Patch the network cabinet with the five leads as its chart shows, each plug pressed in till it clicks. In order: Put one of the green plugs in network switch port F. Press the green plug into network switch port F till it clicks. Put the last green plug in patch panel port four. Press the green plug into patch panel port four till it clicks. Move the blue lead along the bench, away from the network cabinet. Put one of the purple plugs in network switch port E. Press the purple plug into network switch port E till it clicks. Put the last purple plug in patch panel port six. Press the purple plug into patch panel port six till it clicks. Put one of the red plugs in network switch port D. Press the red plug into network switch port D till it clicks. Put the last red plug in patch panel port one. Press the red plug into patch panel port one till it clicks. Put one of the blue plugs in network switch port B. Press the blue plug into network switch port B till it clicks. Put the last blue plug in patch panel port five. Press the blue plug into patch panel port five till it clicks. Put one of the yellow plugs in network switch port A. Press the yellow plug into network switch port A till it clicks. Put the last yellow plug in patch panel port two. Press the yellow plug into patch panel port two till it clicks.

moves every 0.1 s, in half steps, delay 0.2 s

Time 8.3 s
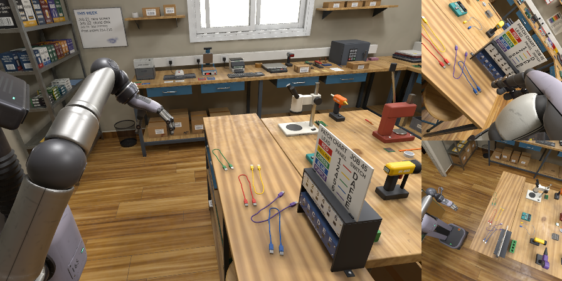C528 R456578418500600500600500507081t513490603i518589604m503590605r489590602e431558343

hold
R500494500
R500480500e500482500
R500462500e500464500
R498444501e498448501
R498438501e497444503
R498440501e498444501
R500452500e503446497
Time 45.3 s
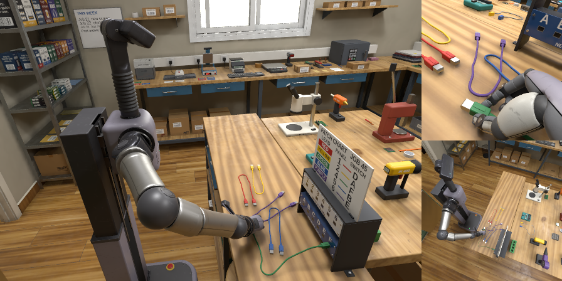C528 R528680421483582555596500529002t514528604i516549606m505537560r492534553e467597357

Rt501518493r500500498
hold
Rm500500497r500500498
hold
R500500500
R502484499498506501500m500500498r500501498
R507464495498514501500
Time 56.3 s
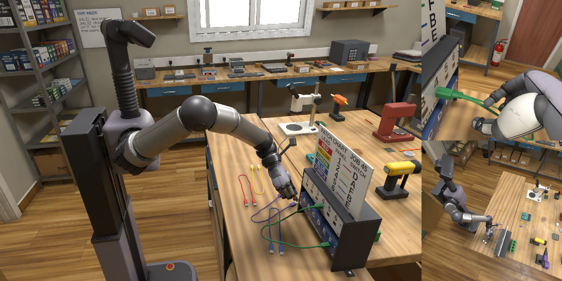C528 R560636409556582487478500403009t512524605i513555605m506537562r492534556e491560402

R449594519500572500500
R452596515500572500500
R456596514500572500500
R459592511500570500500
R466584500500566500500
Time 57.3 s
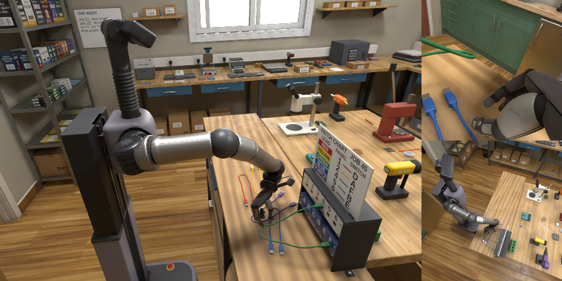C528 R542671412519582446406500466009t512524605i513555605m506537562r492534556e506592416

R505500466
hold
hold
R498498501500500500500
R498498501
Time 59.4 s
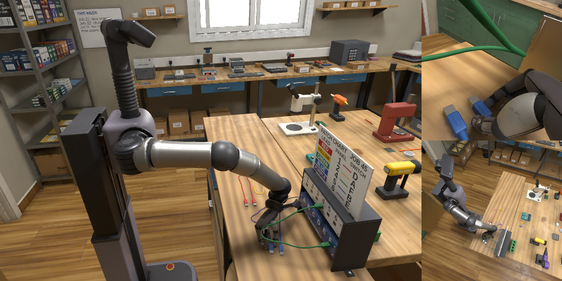C528 R543679397519582446406500467007t514526605i513554606m506537562r492534556e506598410

Rt500511496i502489496m500500498r500500498
Rt500518493i502482493m500500497
Rt501520492i503482492r500500497
Rm500500497
Rt500519493i503483493r500500498
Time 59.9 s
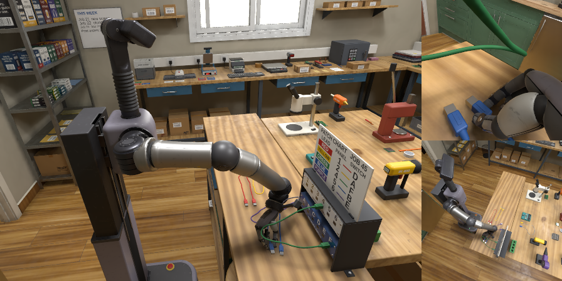C528 R544680397519582446406500467003t514528604i513550605m506537560r492534554e506598410

Rm500500497r500500498
Rt500518493i501482493r500500498
hold
Rt501518493m500500498r500500498
hold
R496498508
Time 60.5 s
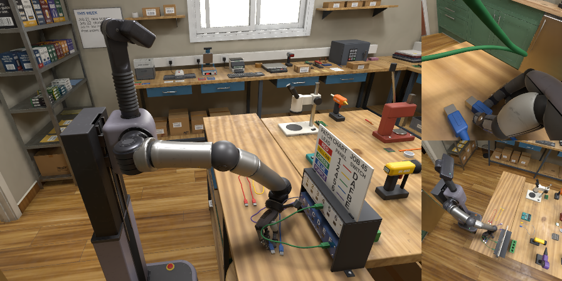C528 R544680397519582446406500467002t514529604i513550605m506537556r492534551e506598410

R492486520i503483493m500500498r500501498
R487472541500504500500
R483458564500508500500t501515494i502485494m500501498
R481454582500510500500t501509497i502491497r500501499
R483458592500512500500t501507498i501493498
R485458593500510500500
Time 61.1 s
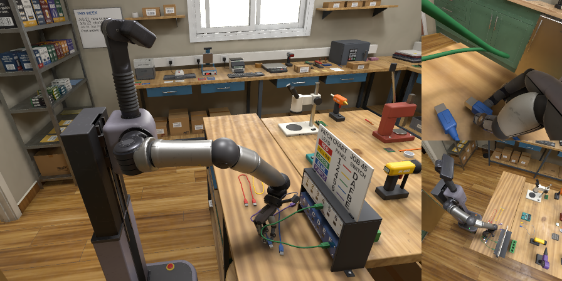C528 R542676402518582445405499469002t513529604i513550605m506537553r492535548e506595412

R488452590
R492440582500498500500
R497428572500490500500
R499420562499484498500
R501414555500480500500
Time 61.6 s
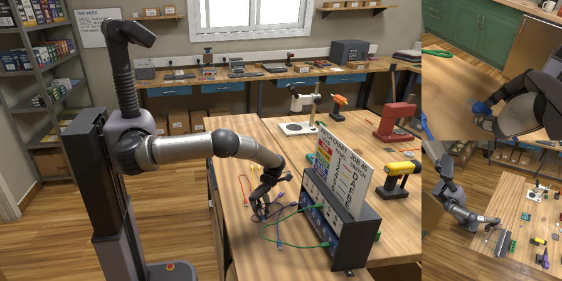C528 R540667421515582445404499474004t513528604i513551605m506538553r492536547e506591420

R503410548500474500500
R505406543500470500500e477432530
R506406540500464500500e470424535
R508404540500458500500e464422535
R509406537500450500500e458420530
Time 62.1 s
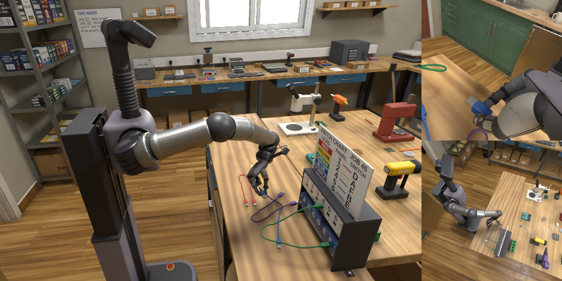C528 R541649433523582448409500459004t513528604i513551605m506538553r492536547e503580425

R512410532500444500500e454422519
R512414527500440500500t502508498
R513422523500438500500
R513428519500438500500
R512434515499438498500
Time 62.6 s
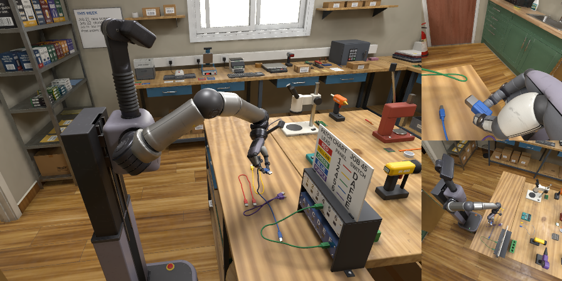C528 R544630440540582460429500429004t513528604i513551605m506538553r492536547e494563431

R512436515499438498500
R511440513500438500500
R509440512500438500500
R505442509500438500500e463464435
R500444506500436500500e462468427
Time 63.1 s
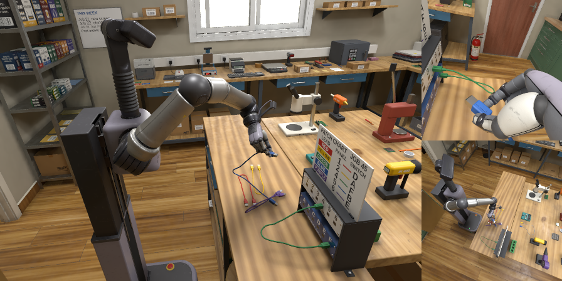C528 R548616444554582482468500405004t514528604i513551605m506538553r492536547e486551425

R495446504500436500500e462474420
R489446504500438500500t502509497i502491497
R482448502500438500500t502508497i501492497
R477450502500438500500
R472454500500438500500t501509497i501491497
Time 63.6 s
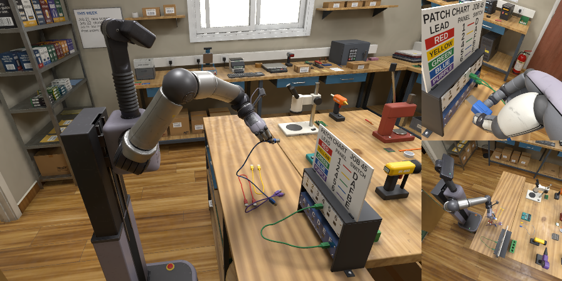C528 R548604446557582508514500401004t514528604i513551605m506538553r492536547e477545410

R471458498500442500500t501508498i501492498e470520400
R476466498500452500500t501510497i502490497e480528411
R485476499500468500500t501508498i501492498e492526437
R492486503
R497494503500494500500i501492497
